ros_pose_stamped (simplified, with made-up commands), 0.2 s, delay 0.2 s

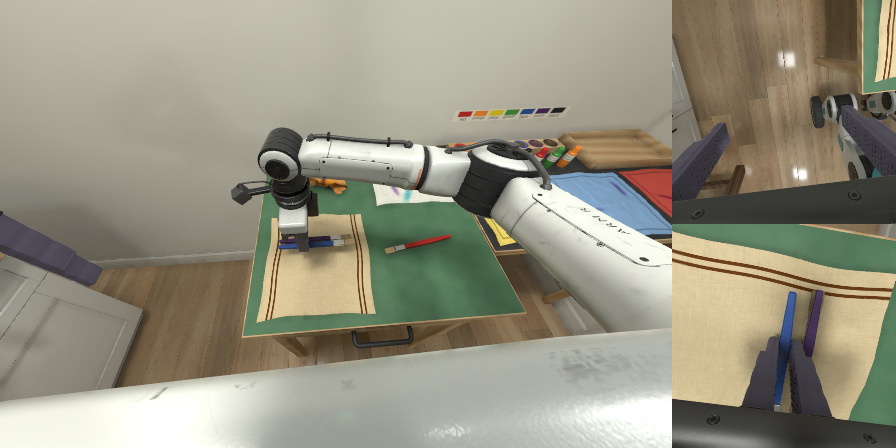R 429 44 851, 0 0 -100, 100 -2 0, 13. L 288 367 1054, 0 0 -100, 0 -100 0, 128. Base. Head -6 54. Camera 142 -7 1323, 58 -6 -81, -10 -100 0
right_pose: {position: {x: 0.4292, y: 0.0442, z: 0.8513}, orientation: {x: 0.713, y: 0.701, z: -0.001, w: 0.000}}
right_gripper: {position: 0.0131}
left_pose: {position: {x: 0.2884, y: 0.3674, z: 1.0539}, orientation: {x: 1.000, y: 0.000, z: 0.002, w: 0.001}}
left_gripper: {position: 0.1280}
base: {forward: 0.0000, left: 0.0000, turn_left: 0.000}
head: {pan: -0.098, tilt: 0.949}

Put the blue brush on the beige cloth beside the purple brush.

right_pose: {position: {x: 0.4286, y: 0.0444, z: 0.8233}, orientation: {x: 0.714, y: 0.700, z: -0.001, w: -0.001}}
right_gripper: {position: 0.0095}
left_pose: {position: {x: 0.2885, y: 0.3674, z: 1.0539}, orientation: {x: 1.000, y: 0.000, z: 0.002, w: 0.001}}
head: {pan: -0.101, tilt: 0.949}
